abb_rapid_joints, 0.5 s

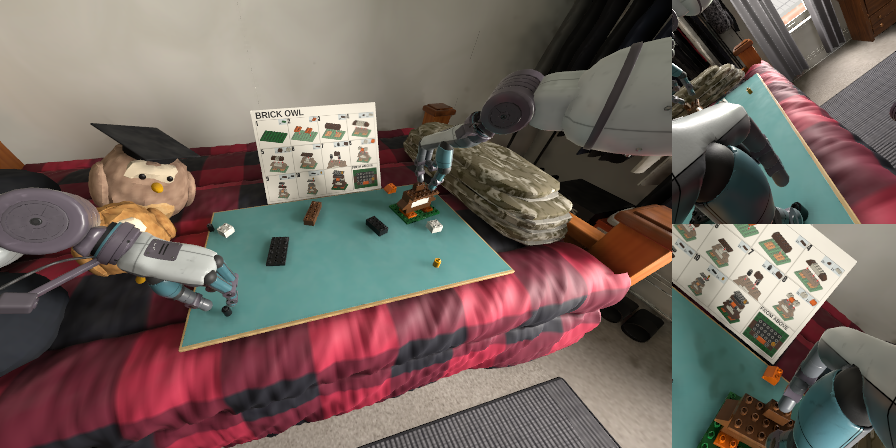R joints -16 114 48 110 82 -46 32, 764 -354 145, 0 0 -100, 97 24 0, 12, tips 21 35 154, 23 81 156, 9 55 93. L joints 118 75 -87 130 115 -53 -46, 514 178 80, 0 -12 -99, 2 99 -12, 14, tips 22 -34 153, 23 -82 155, 8 -54 93. Torso joints 270. Camera 262 -13 480, 73 -12 -68, -16 -99 0
T_ROB_R: MoveAbsJ [-16.4,113.8,48.5,109.7,81.9,-45.6,32.4], vmax, fine, tool0;
T_ROB_R: g_MoveTo 12.2;
T_ROB_R: Set_thumb [21.3,35.3,153.6];
T_ROB_R: Set_index [22.8,81.0,155.7];
T_ROB_R: Set_middle [8.8,54.7,92.7];
T_ROB_L: MoveAbsJ [117.6,74.7,-86.7,130.3,115.1,-53.2,-46.4], vmax, fine, tool0;
T_ROB_L: g_MoveTo 13.7;
T_ROB_L: Set_thumb [21.6,-34.1,153.1];
T_ROB_L: Set_index [23.4,-82.4,154.6];
T_ROB_L: Set_middle [8.1,-54.1,93.2];
Set_torso [270.0];

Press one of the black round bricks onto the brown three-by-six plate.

T_ROB_R: MoveAbsJ [-13.9,112.2,48.9,109.4,84.9,-48.3,28.9], vmax, fine, tool0;
T_ROB_R: g_MoveTo 24.1;
T_ROB_R: Set_thumb [21.2,26.0,153.6];
T_ROB_R: Set_index [21.9,90.7,155.0];
T_ROB_R: Set_middle [8.8,54.7,92.8];
T_ROB_L: MoveAbsJ [117.1,73.8,-90.3,129.5,113.2,-50.8,-47.8], vmax, fine, tool0;
T_ROB_L: g_MoveTo 14.2;
T_ROB_L: Set_thumb [21.7,-33.8,153.2];
T_ROB_L: Set_index [23.3,-82.9,154.6];
T_ROB_L: Set_middle [8.1,-54.1,93.3];
